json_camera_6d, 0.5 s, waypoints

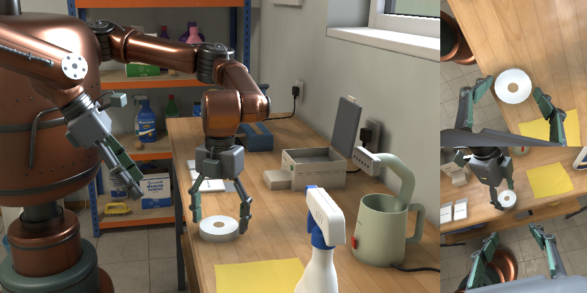R -181 74 928, 50 78 37, 17 33 -93, 80. L -1 171 1004, 0 94 34, 90 14 -41, 104. Camera 524, 0 -94 -33
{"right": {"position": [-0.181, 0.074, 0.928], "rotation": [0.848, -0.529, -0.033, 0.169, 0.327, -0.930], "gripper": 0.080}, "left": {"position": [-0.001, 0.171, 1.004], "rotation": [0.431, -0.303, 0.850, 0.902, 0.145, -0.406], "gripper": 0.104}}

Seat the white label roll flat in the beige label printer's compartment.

{"right": {"position": [-0.182, 0.074, 0.927], "rotation": [0.848, -0.530, -0.033, 0.169, 0.328, -0.930], "gripper": 0.080}, "left": {"position": [0.000, 0.179, 1.007], "rotation": [0.431, -0.303, 0.850, 0.902, 0.143, -0.407], "gripper": 0.082}}
